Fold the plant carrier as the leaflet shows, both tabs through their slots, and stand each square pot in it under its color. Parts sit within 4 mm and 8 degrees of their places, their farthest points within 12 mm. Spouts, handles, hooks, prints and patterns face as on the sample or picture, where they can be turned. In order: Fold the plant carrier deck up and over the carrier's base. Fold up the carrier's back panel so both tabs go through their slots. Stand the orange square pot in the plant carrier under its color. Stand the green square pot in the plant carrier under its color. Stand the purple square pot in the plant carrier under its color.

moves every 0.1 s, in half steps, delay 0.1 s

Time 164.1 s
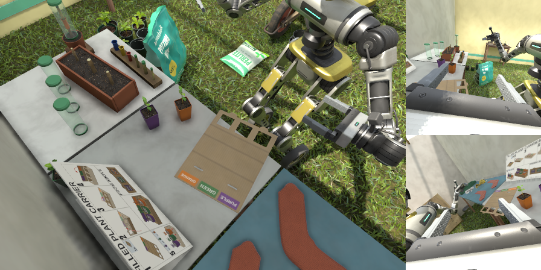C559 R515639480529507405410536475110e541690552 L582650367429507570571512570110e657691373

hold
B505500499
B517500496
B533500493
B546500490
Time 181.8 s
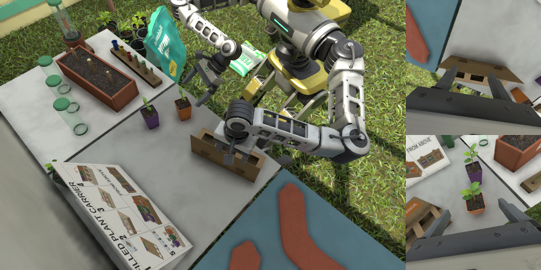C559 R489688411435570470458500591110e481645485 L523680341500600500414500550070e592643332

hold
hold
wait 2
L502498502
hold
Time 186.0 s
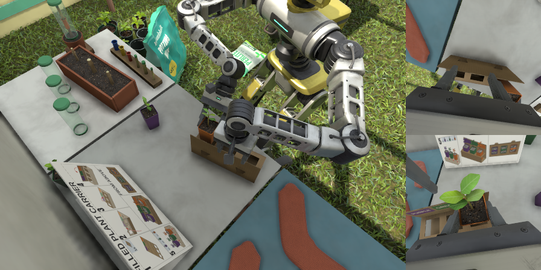C559 R505685368463570438414500551055e489643464 L523679342500600500414500550070e592643332

hold
hold
R500506500500498500500
R500516500
R500530498500498500500
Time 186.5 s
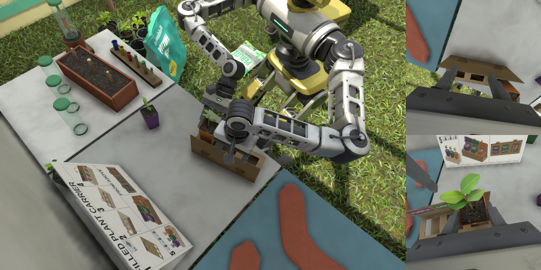C559 R505687368464570438413500550055e489644465 L523679342500600500414500550070e592643332

R502540498
R502548498
R502550500
R500544500
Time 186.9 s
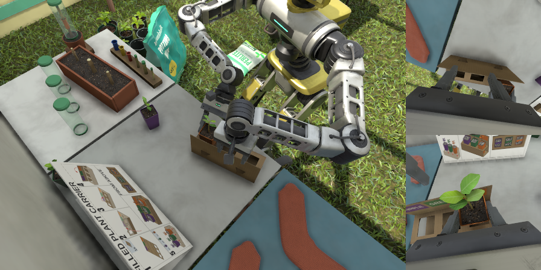C559 R505697368464570438413500550055e490650464 L523679342500600500414500550070e592643332

R500534500
R500522500
R500510500
R500504502
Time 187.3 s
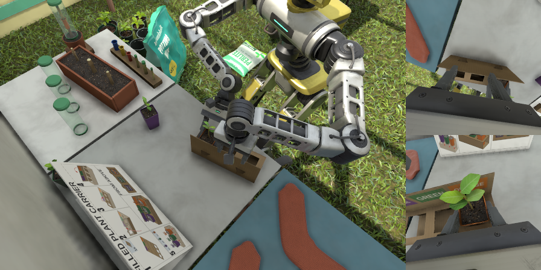C559 R505702368464570438413500550055e490653464 L523679342500600500414500550070e592643332

hold
R500500500
hold
R500500500500500500515
hold
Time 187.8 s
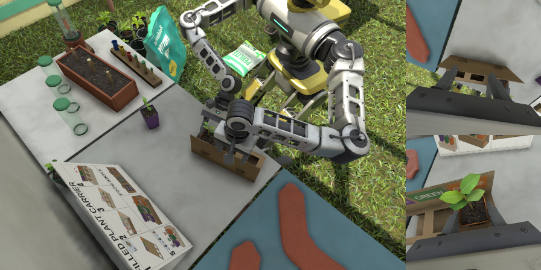C559 R505702368464570438413500550055e490653464 L523679342500600500414500550070e592643332

hold
hold
R502498502
R504492508
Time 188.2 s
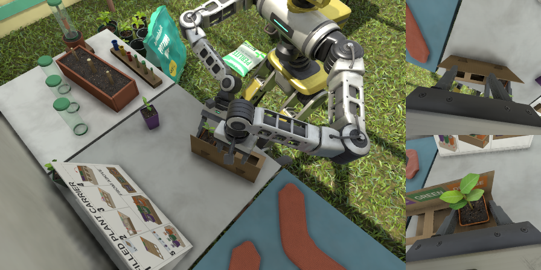C559 R505702368464570438413500550070e490653465 L523679342500600500414500550070e592643332

R508484514
R513470526e488480516
R515460540e484472522
R503456552e477468536
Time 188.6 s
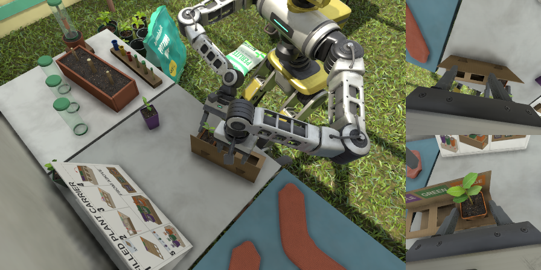C559 R508696373464569437413500550070e488649468 L523679342500600500414500550070e592643332

R487462562
R463470567502500500500
R447480569
R439486565502500498500
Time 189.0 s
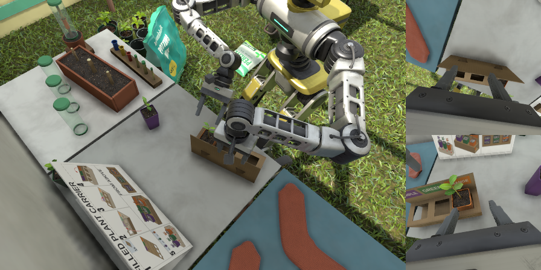C559 R501690387464570438413500550070e482645482 L523679342500600500414500550070e592643332

R441490559
R455492545e491484560
R471496529
R486498514
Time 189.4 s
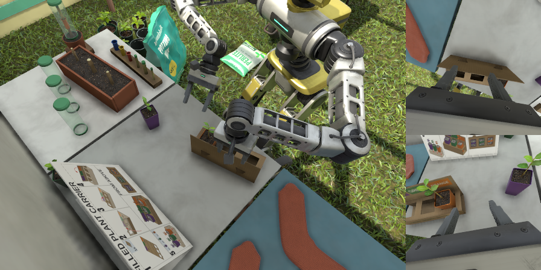C559 R491688398465570438413500550070e479642496 L523679342500600500414500550070e592643332

hold
hold
hold
B503500502
B514500506
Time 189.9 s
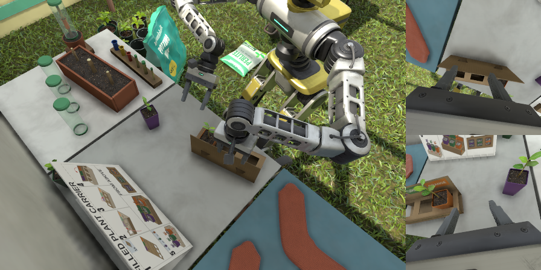C559 R491688397465570438413500549070e479642496 L523679342500600500413500550070e592643331

B530500512
L496502498500500500500 B545501518
B554501523
R500502498 L500502498 B558501524
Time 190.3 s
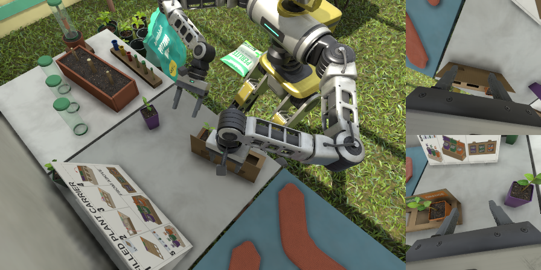C559 R480688384468570437411500545070e463642482 L514679330500600500411500546070e584643323

B556501523
B549501520
B538501516
B523501510
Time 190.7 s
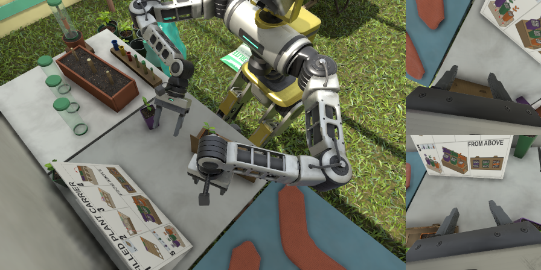C559 R466688366472571435408500540070e444642463 L504680314500600500409500540070e574643312

hold
hold
hold
hold
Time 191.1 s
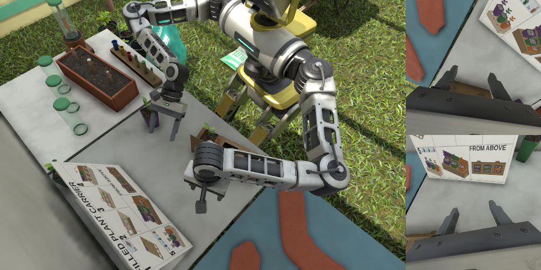C559 R465688365472570435408500539070e442642461 L504679313500600500408500540070e573643311

hold
hold
R486496498500498500510
R468492493500496500500
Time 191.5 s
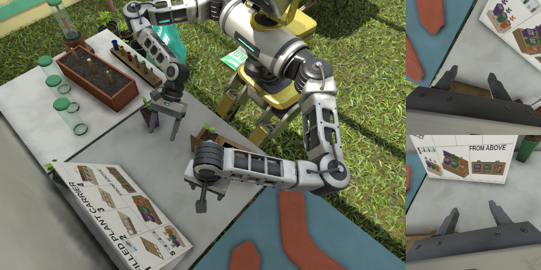C559 R464688364473571435408500539079e442642462 L503679313500600500408500540070e573643311

R442486491500492500500
R420482486502490500500
R404478484502488500500
R402476482502486500500e498474518 Le500502500
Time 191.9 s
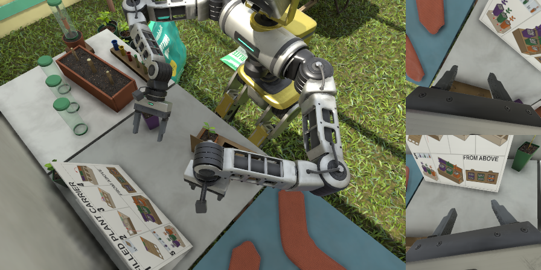C559 R449684362477571434405500532080e441639467 L503679313500600500408500540070e573643311

R400474484502486500500
R398476484502488500500
R398478484500488500500
R400476482500486500500
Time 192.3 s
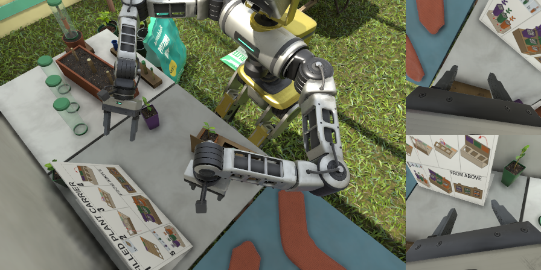C559 R427679358484572433403500523080e441636467 L503679313500600500408500540070e573643311

R404478484502486500500
R414480486502488500500
R434486489502490500500
R456490493
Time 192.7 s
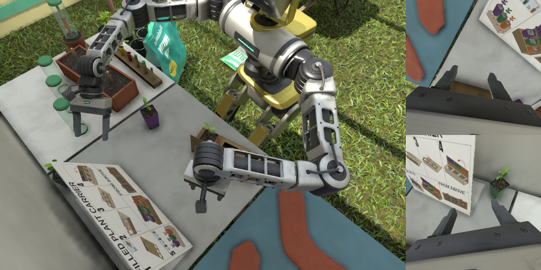C559 R409675355491573432401501515080e442638459 L503679313500600500408500540070e573643311

R478496496500498502500
hold
R498500500
hold
hold
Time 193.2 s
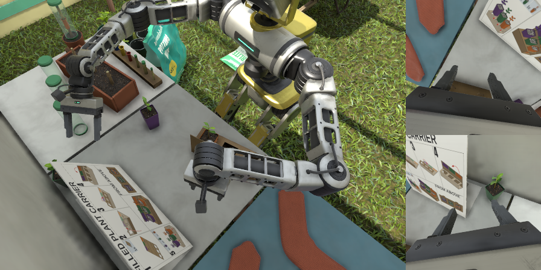C559 R407674355491573432401500514080e443638457 L503679313500600500408500540070e573643311

R498500502
R498500504 B499500502
L502500498 B499500503
R500500502 L506500498 B500500504
R496500506500502500500 L506500498500498500500 B500500505
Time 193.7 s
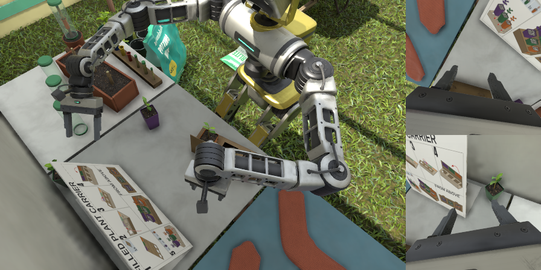C559 R407674355491573432401500513080e443638457 L505679312500600500408500539070e575643311

R494500508 L504500498 B500500507
R494500510500502500500 L506500498 B500500508
R494500512500502500500 L506500498 B500500509
R492500516 L504500498500498500500 B500500510
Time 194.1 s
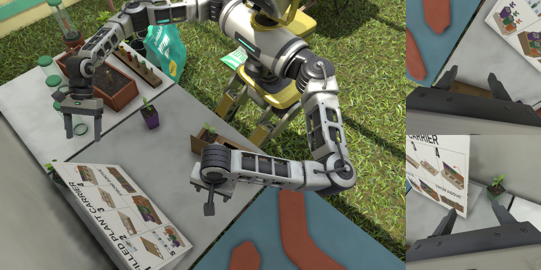C559 R408674353492573432401500512080e442638456 L509679311500600500407500536070e579643311

R490500518500504500500 L504500498 B500500512
R488500520500504500500 L506500498 B499500513
R488500522500504500500 B499500513
R485500526500506500500 L504500500 B500500514
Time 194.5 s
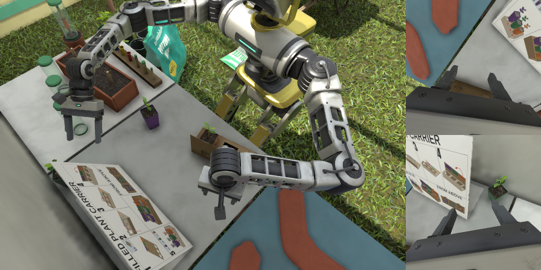C559 R408674352492573432401500511080e440638456 L514679309500600500405500532070e585643312

R483500528500506500500 L504500498500498500500 B500500516
R483500528500506500500 L504500498 B500500517
R483498530500506500500 L506500498 B499500517
R479500534500506500500 B499500518
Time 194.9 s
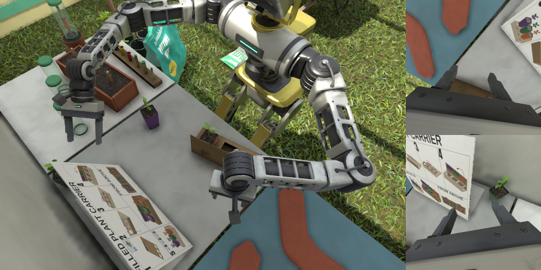C559 R409674351492573432401500511080e438638456 L521679307500600500404500527070e592643314

R477502536500506500500 L504500498 B500500519
R479502536500506500500 L504500500500498500500 B500500520
R477500538502508500500 L504500500 B500500521
R477500540502508500500 L504500500 B499500522
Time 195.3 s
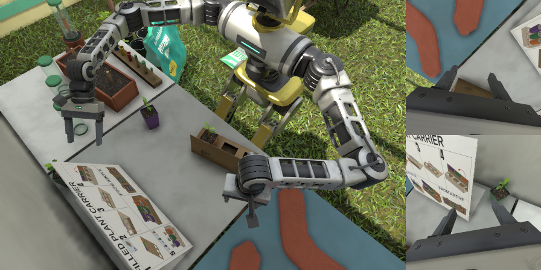C559 R409674350493573432401500510080e436638455 L530679305500600500402500521070e600643316

R475498542500508500500 L504500498 B499500522
R473502543500508500500 B499500523
R473500545500508500500 L502500500 B500500523
R473500545500508500500 L502500500 B500500524
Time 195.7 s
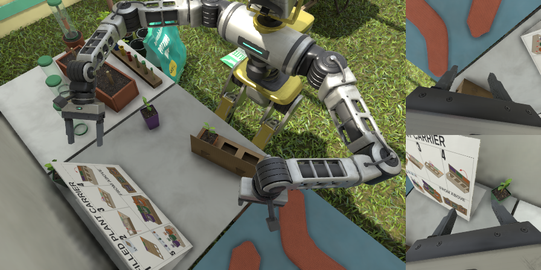C559 R410674349493573432400499509080e434638455 L541679303500600500401500513070e609643319

R473500545500510500500 L502500500 B499500524
R473500547500510498500e497494540 L502500500 B499500525
R471500549500510500500e497492540 L502500500500498500500 B499500525
R469500549500510500500 B500500525
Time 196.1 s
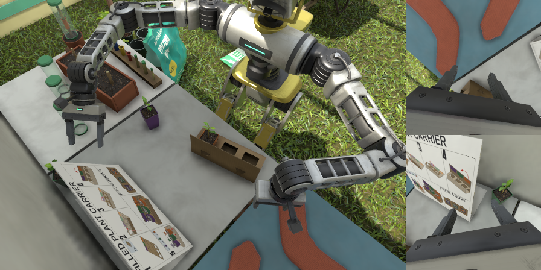C559 R411674348494573432400500509080e432637456 L550679302500600500400500507070e618643324

R469502549500508500500 L502500500 B500500525
R469498549500510500500 B500500525
R469500549500510500500 B499500526
R469500549500510500500 B499500526
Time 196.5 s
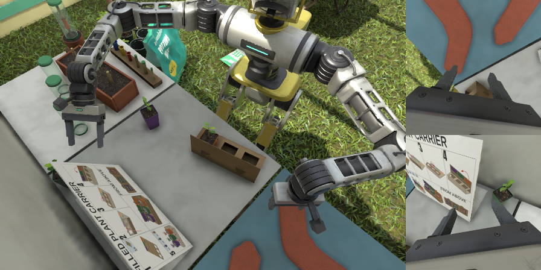C559 R411674348494573432400500509080e431637455 L560679302500600500400500498070e626643329

R469500551500510500500 B499500526
R469500551500510500500 B499500525
R469500551500510500500 B499500525
R469500551500510500500 B500500525
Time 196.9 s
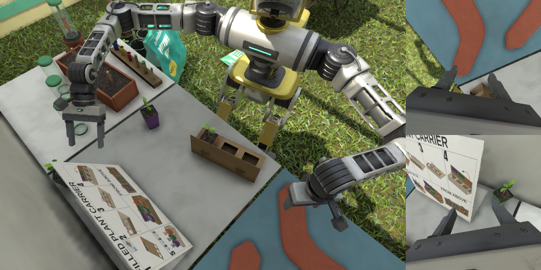C559 R411674348494573432400500509080e430638456 L571679303500600500400500491070e635643334

R469500551500510500500 B500500525
R469500549500510500500 B500500524
R469500549500510500500 L498500500 B499500524
R469500549502508500500 B499500524
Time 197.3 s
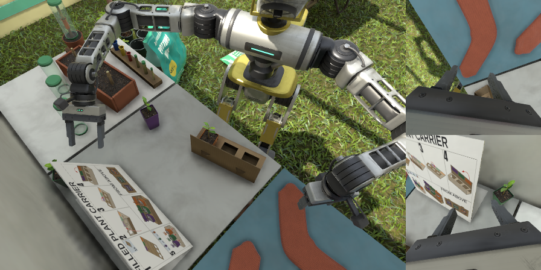C559 R411674348494573432400500509080e429638456 L581679304500600500401500484070e642643340

R471500547502508500500 B499500523
R473500545500510500500 L498500500 B500500522
R471502547500510500500 L496500500500502500500 B500500522
R471502545500508500500 B500500522
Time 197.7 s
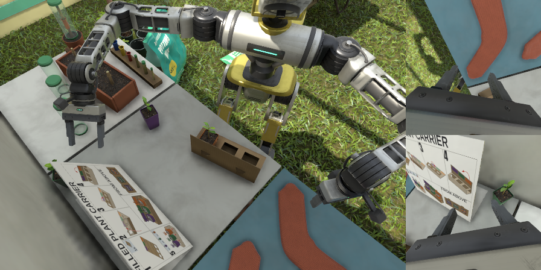C559 R411674348493573432400500509080e429638456 L590679307500600500403500477070e648643346

R473500543500508500500 L498500498 B499500521
R473500543500508500500 L498500498 B499500519
R473500543500508500500 L496500500 B499500518
R475500540500508500500 L496500500 B500500518
